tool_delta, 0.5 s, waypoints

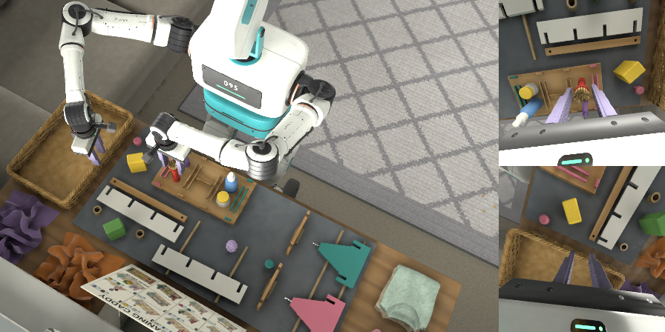R -450 1455 758, 0 100 0, -21 0 -98, 34. L -205 1458 724, 0 100 1, -89 0 46, 48. Base. Camera 1583, 3 89 45, 100 -3 0

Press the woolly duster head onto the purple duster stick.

R500500500500500500500 L501498467500501500500 B500500500
